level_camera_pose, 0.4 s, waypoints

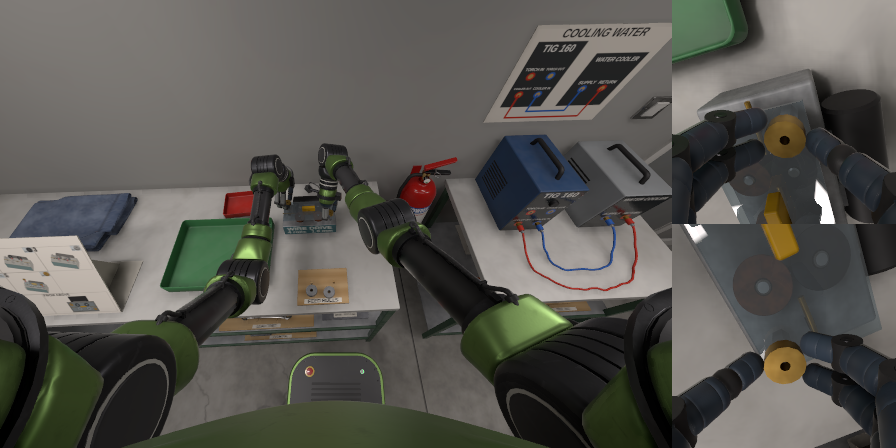R -23 761 542, 3 100 8, 28 -8 96, 23, tips 0 -22 145, 12 19 146, -12 19 146. L -189 758 591, -3 100 -8, 32 8 94, 25, tips 0 23 145, 12 -19 146, -12 -19 146. Base. Head 0 57. Camera 1724, 0 84 54, 100 0 0
R494690386503600508528492596023t500500500i500500500m500500500 L453690398497600492532508594025t500500500i500500500m500500500 B500500500 E500500

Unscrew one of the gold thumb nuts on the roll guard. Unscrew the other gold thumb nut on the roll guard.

R494690386508600503589491544030t500498500i500504500m500504500 L453689398491600497591509540029t500501500i500496500m500498500 E499499
